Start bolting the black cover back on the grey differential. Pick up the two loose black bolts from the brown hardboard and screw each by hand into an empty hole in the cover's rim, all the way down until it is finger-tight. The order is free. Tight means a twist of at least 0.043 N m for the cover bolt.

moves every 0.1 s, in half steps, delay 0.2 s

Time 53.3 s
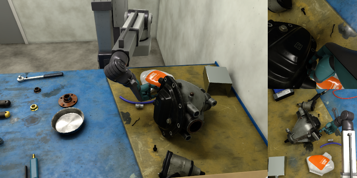C544 R526663416594520529486597478002t509531622i522562623m507535581r492530575l482532565e487629436

Rt500507500i501494499
Rt507510498i496490497
Rt511513497i494488496
Rt511509498i495491497
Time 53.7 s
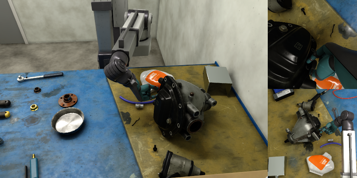C544 R526663416594520529486597478000t503536622i527555621m507536581r492530575l482532565e487629436

Ri496492497
Ri497493497
Rt509509498
R503498503
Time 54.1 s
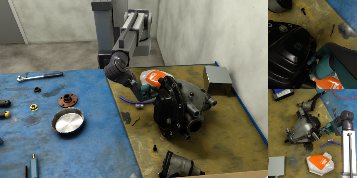C544 R526663416594520529486597478000t507537623i524554621m507536581r492530575l482532565e486629436

hold
Rt508510497
hold
hold
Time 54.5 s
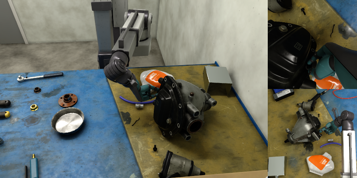C544 R526663416594520529487597478000t508536623i523555621m507536581r492530575l482532565e486629436

Rt506513496i498490497
Rt502507498i500496499
Rt497500499i503502500
Rt495498499i503504500
Rt498497499i500505500
Rt503495500i496506500
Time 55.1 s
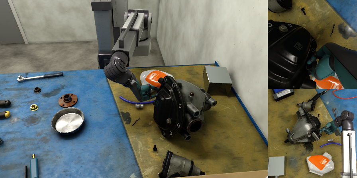C544 R526663416594520529486597478000t506536622i526556622m507535581r492530575l482532565e487629436

Rt508495500i493505500
Rt509497500i493503499
Rt500501500i500501500m500500501
Rt502500500i497501500m500501505r500501502l500500503
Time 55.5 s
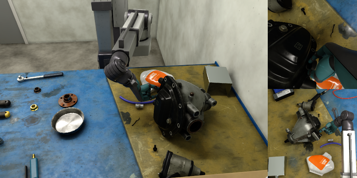C544 R526663416594520529486597478003t512531622i519562622m507535581r492530575l482532565e487629436

Rt502500500i497499500m500501506r500501503l500501505
Rt504500500i496506501l500501505
Rt503505498i499502500m500500501r499500500l500500502
R501498504499500501500t501499500i499503500m500500501r500500501l500500502
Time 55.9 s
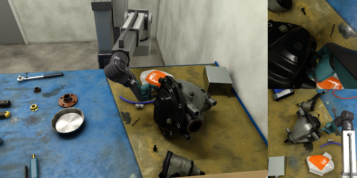C544 R526663416594520529486597478004t514531622i516564622m507536586r492531578l482532569e487629436

Ri499499500
Rt500497501
R501498501i500499500r500500499
hold
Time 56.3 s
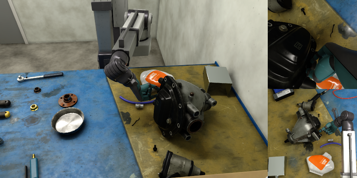C544 R526663416593521529486596477005t515531622i515566623m507536587r492531579l482532570e487629436

Rt500502500
Rt500506500i500498500
hold
Rt500505500
Rt500500499i501497499
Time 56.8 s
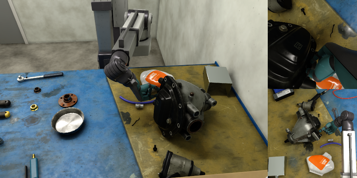C544 R526663416593521529486596477002t515533623i515564622m507536587r492532578l482532570e487629436

Ri501495499
Ri500499500
Ri499504501
Ri499503501
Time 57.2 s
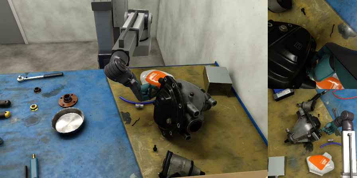C544 R526663416593521529486596477001t515533622i516560622m507536587r492532578l482532570e487629436

Ri500498500
Ri501496499
Ri501495499
hold
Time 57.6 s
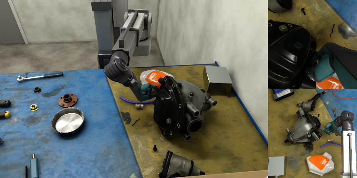C544 R526663416593521529486596477001t515533622i516561622m507536587r492532578l482532570e487629436

Ri499508501
Rt500505499i499503501m500500498r500499498l500500499
Rt501510497i500497499m500498496r500499496l501499497
Rt501512496i501491498m500498496l502499496
Rm500498496r500499496l502499496
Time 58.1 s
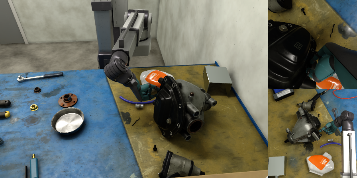C544 R526663416593521529486596477001t515534622i516564622m507536586r492531578l482532570e487629436

Rt501511496m500498496r500499496l502500496
Rm500498496r500499496l501499496
Rm500499496r500499496l501499496
Rm500499496r500499496l501499496
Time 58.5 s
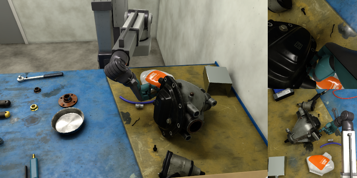C544 R526662416593521529486596477000t515535621i516560622m507533581r492530573l483531564e487629436

Rm500499496r500499496
Rm500499496r500499496l500500498
Rm500499496r500499496
Rr500500496l500501499
Rm500500497l500501499
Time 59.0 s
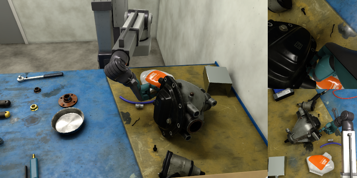C544 R526662416593521529486596477000t515536621i516560622m507531573r492528566l483530558e487629436

Rr500500497l500501499
Rm500501498r500500497
Rm500501498
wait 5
Rt501507497i501493498m500500502r500500502l500500501
Rt500496500i500504500m500501503r500500503l500500503
Rt499495500i501505500m500501504r500500504l500500504
Rt495497500i505504500m500501504r500501504
Rt491502500i509500500m500500504r500501503l500500503
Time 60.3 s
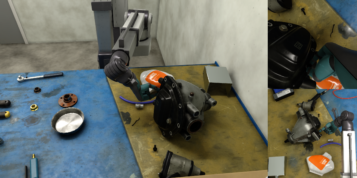C544 R526663416593521529486596477000t515533621i516561621m507533573r492528567l483531558e487629436

Rt489505500i510495500m500500503r500501503
Rt493507500i507494500m500501502l500501502
Rt499508499i501492499m500501502r500500502l500501502
Rt507511499i496489498
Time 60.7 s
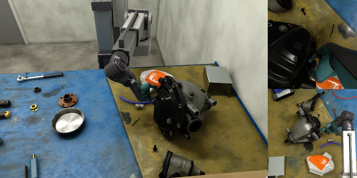C544 R526663416593521529486596477000t505535621i527561622m507533577r492529571l483531562e487629436

Rt510512497i494487496m500500502r500500502
Rt510508498i495492497l500500501
hold
Rt510508497
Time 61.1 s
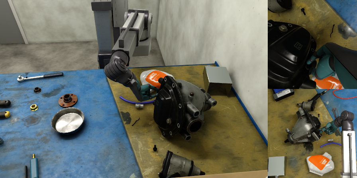C544 R526663416593521529486596477000t507540622i525554621m507535578r492529573l482532563e487629436

Rt510509496i497492497
Rt510510496i496491497m499500502
Rt510511495i496490496l500500501
Ri497489496
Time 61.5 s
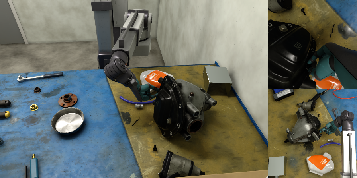C544 R526663416593521529486596477000t509538622i522556621m507534579r492529574l482532564e487629436

Rt509513494
Rr500501501
Rt503500499i499502500
Rt502497499i499505500
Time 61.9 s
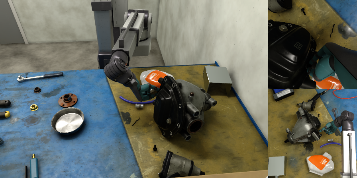C544 R526663416593521529486596477000t514535622i517558621m506535580r492529574l482532565e487629436

Rt502496500i499506500
Rt498497500i502504500
Rt492500500i507501500
Rt488504500i510497500
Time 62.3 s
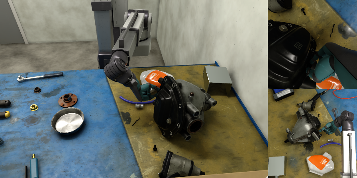C544 R526663416593521529486596477002t516532621i516563621m506535580r492530575l482532565e487629436

Rt489506500i510494500
Rt495508500i504493500
Rt504510499i498490499
Rt509513497i494487496
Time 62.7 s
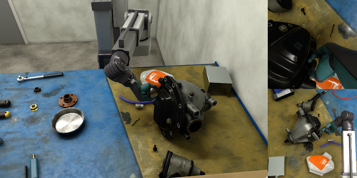C544 R526663416593521529486596477000t504535621i528560622m506535580r492530575l482532565e487629436

Rt512510498i495491497
hold
Ri496493497
Rt509509496
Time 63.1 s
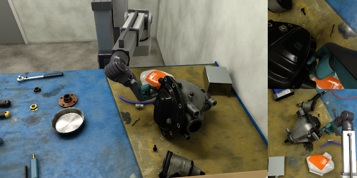C544 R526663416593521529486596477000t507539622i524554621m506536580r492530575l482532565e487629436

Rt509510495i496491496
Rt510511494
Ri497489496
Rt509513495
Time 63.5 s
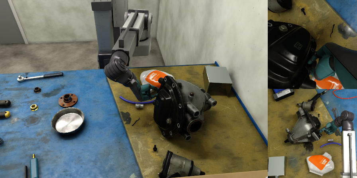C544 R526663416593521529486596477000t510537622i521557621m506535580r492530575l482532565e487629436

hold
Rt503500499i498502500
Rt502498499i498504500
Rt502496499i498506500
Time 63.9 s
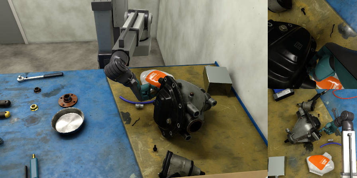C544 R526663416593521529486596477000t514535622i517558621m506535580r492530575l482532565e487629436

Rt499497500i500504500
Rt494499500i505502500
Rt490502500i510498500
Rt489506500i511495500
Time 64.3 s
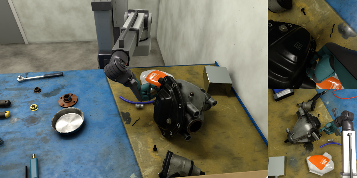C544 R526663416593521529486596477003t515531621i516563621m506535580r492530575l482532565e487629436

Rt493507500i507494500
Rt500509499i500492499
Rt507511498i495489497
Rt510513497i494487496
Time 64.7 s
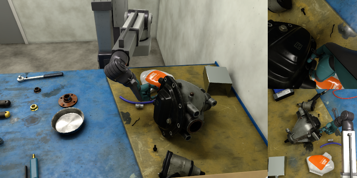C544 R526663416593521529486596477000t504537621i528558622m506535580r492530575l482532565e487629436

Rt510508499i496492498
Rt510508498
Rt510509497i497492497
Rt510510496i497492497
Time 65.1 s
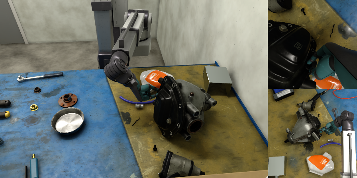C544 R525663416593521529486596477000t508538622i524555621m506535580r492530575l482532565e487629436

Rt510511495i496491496
Ri496490496
Rt509512495i496489496
Rt509513494
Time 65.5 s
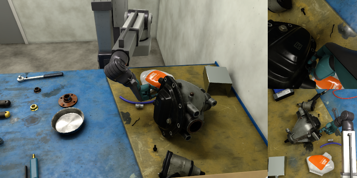C544 R526663416593521529486596477000t511537622i521557622m506535580r492530575l482532565e487629436

hold
Rt503499499i500503500
Rt501496499i499506500
hold
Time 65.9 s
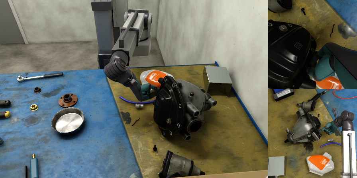C544 R526663416593521529486596477000t515535622i516558621m506535580r492530575l482532565e487629436

Rt496498500i503503500
Rt491501500i508500500
Rt488504500i511496500
Rt490506500i509495500
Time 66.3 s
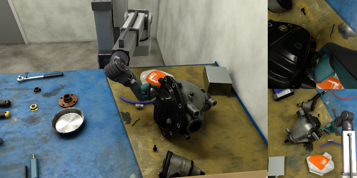C544 R526663416593521529486596477003t514532621i518564621m506535580r492530575l482532565e487629436

Rt497508500i503493500
Rt505510499i497490498
Rt510513497i494487496
Rt511509498i495491497
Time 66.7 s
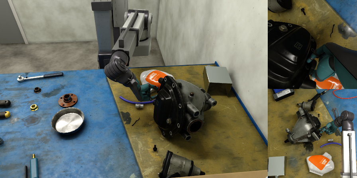C544 R526663416593521529486596477000t503537621i527557622m506535580r492530575l482532565e487629436

Rt510508498
hold
Rt510509496i497492497
Rt509510495i496491496
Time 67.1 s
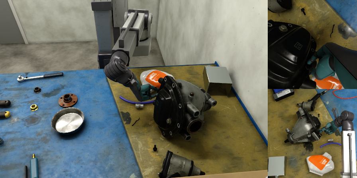C544 R525663416593521529486596477000t508538622i524556621m506535580r492530575l482532565e487629436

Rt510511495i496490496
Rt509512495
Ri499489496
Rt508514494
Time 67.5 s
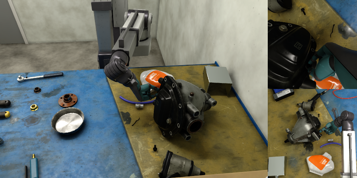C544 R526663416593521529486596477000t512536622i519558621m506535580r492530575l482532565e487629436

Rt504500499i498502500
Rt503497499i498505500
Rt502496499i498506500
Rt499497500i501504500
